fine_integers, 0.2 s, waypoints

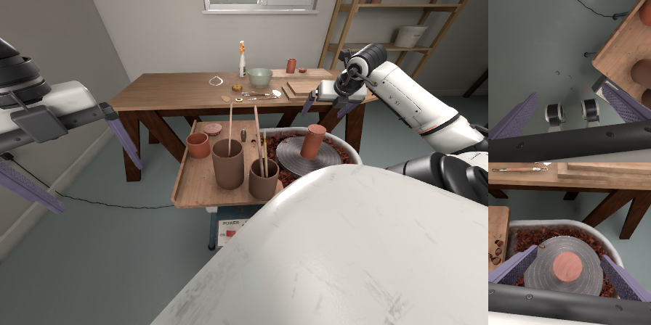R 287 -710 172, 34 -48 -81, -82 -58 0, 128. L 466 -29 233, 0 0 -100, 0 -100 0, 128. Camera 124 -61 481, 47 -54 -70, -75 -66 0
28712,-70962,17169,24334,-12613,7909,12800,46614,-2858,23335,31410,29,-5,12800

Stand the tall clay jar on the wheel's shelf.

28713,-70962,15269,24337,-12611,7907,12800,46613,-2857,21435,31413,26,0,12800
